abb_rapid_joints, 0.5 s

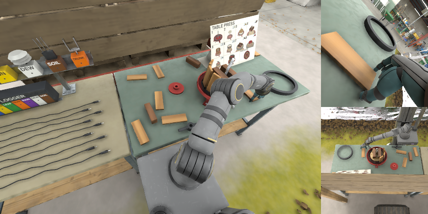R joints 46 62 -41 64 33 30 8, 272 -587 13, 0 0 -100, 1 -100 0, 39, tips 12 4 105, 12 75 106, 5 36 62. Torso joints 477. Base. Camera 7 133 639, 54 -20 -82, -34 -94 0
MoveAbsJ [45.7,61.9,-40.6,64.1,33.4,30.0,7.8], vmax, fine, tool0;
g_MoveTo 38.8;
Set_thumb [12.4,4.3,104.6];
Set_index [12.2,74.8,105.6];
Set_middle [5.2,36.5,62.1];
Set_torso [477.3];
Set_base [0.0,0.0,0.0];

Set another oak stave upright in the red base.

MoveAbsJ [45.5,61.7,-40.6,64.3,33.4,29.9,7.8], vmax, fine, tool0;
g_MoveTo 30.1;
Set_thumb [12.5,10.1,104.6];
Set_index [12.2,67.7,105.5];
Set_middle [5.2,37.3,61.3];
Set_base [0.0,-0.1,0.0];
